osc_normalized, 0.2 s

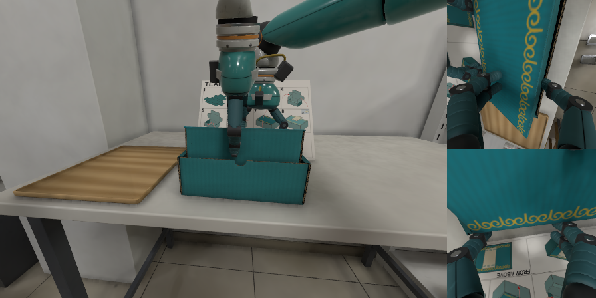R 641 -45 77, 5 1 -100, 13 99 2, 100, tips 0 -59 145, 12 58 147, -12 58 147. L 514 13 119, 32 0 -95, -95 1 -32, 64, tips 0 41 146, 12 -40 146, -12 -41 146. Base. Head 5 18. Camera 196 9 193, 95 9 -30, 9 -100 0

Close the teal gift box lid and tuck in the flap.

[0.000, 0.000, 0.000, 0.000, 0.000, 0.000, -0.58, 0.000, 0.000, 0.000, 0.000, 0.000, 0.000, 0.000, 0.000, 0.000, -0.025, 0.003, -0.010, 0.000, 0.018, 0.000, 0.04, 0.000, 0.000, 0.000, 0.000, 0.000, 0.000, 0.000, 0.000, 0.000, 0.000, 0.000, 0.000, 0.000, 0.000]
